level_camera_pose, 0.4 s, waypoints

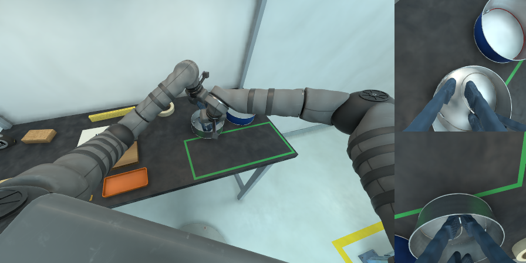R 47 537 465, -11 94 32, -98 -5 -19, 3. L 47 502 547, 34 92 17, 71 -14 -69, 18. Camera 562, 0 77 64, 100 0 0
R512634366489594532402495481003 L512626387534592517571486431018

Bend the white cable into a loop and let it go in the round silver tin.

R511634367490593534401492493014 L505613388533593519572488432018
